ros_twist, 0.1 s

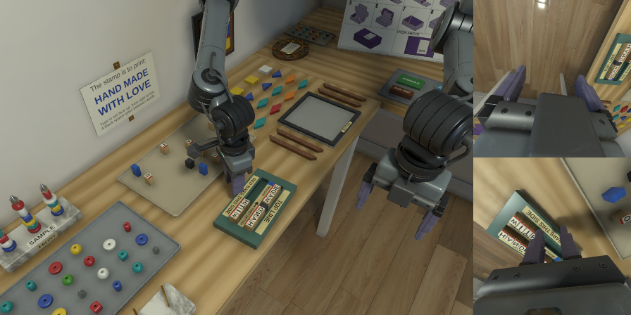R 337 -99 68, 0 0 -100, -48 -88 0, 30. L 330 240 216, 0 0 -100, 0 -100 0, 94. Base. Camera 778 247 725, -56 -43 -71, -60 80 -1

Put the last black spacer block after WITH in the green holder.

right_twist: {linear: {x: -0.004, y: -0.140, z: 0.001}, angular: {x: 0.02, y: 0.01, z: -1.99}}
right_gripper: {position: 0.030}
left_twist: {linear: {x: 0.000, y: 0.000, z: 0.000}, angular: {x: 0.00, y: 0.00, z: 0.00}}
left_gripper: {position: 0.094}
cmd_vel: {linear: {x: 0.000, y: 0.000}, angular: {z: 0.00}}
